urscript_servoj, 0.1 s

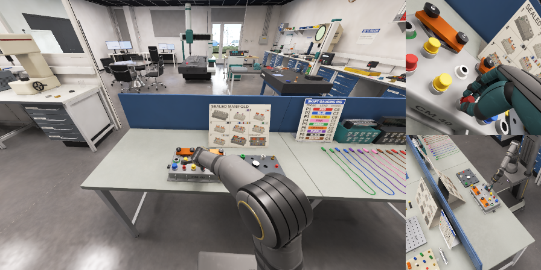R joints -38 15 -10 108 -40 31 70, 500 187 88, 3 2 -100, 99 -16 2, 8, tips 13 28 104, 20 47 105, 5 50 105. Torso joints 511. Base. Camera 27 163 639, 81 4 -59, 5 -100 0
servoj([-0.6694, 0.2667, -0.1700, 1.8897, -0.6984, 0.5439, 1.2165])
rq_move(229)
set_thumb([0.013, 0.028, 0.104])
set_index([0.020, 0.047, 0.105])
set_middle([0.005, 0.050, 0.105])
set_torso([0.511])
set_base([0.000, 0.000, 0.0000])

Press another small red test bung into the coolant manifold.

servoj([-0.6605, 0.2475, -0.1625, 1.8831, -0.6781, 0.5639, 1.1867])
rq_move(216)
set_thumb([0.013, 0.026, 0.104])
set_index([0.020, 0.050, 0.105])
set_middle([0.005, 0.053, 0.105])
